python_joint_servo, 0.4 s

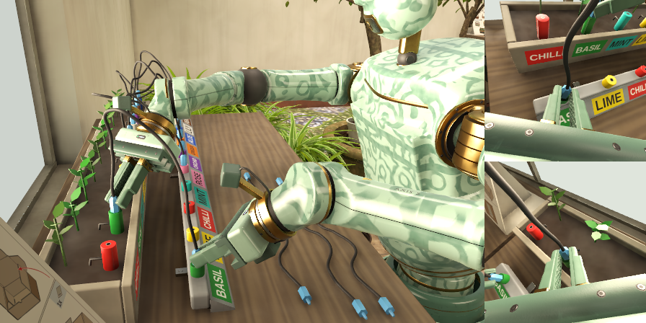R joints 112 -2 -84 54 97 -53 21, 737 145 119, 48 60 -64, 77 -63 -1, 13. L joints 114 74 -97 122 79 -46 41, 610 258 70, 68 -39 -63, -50 -87 0, 13. Torso joints 135. Base. Camera 651 796 437, -17 -91 -37, -98 18 1
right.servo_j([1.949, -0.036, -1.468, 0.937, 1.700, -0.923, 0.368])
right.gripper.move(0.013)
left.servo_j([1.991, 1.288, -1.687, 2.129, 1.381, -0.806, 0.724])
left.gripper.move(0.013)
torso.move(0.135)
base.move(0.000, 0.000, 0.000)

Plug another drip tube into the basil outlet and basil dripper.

right.servo_j([1.947, -0.031, -1.467, 0.942, 1.695, -0.918, 0.365])
right.gripper.move(0.036)
left.servo_j([1.989, 1.288, -1.685, 2.134, 1.372, -0.807, 0.732])
left.gripper.move(0.036)
torso.move(0.137)
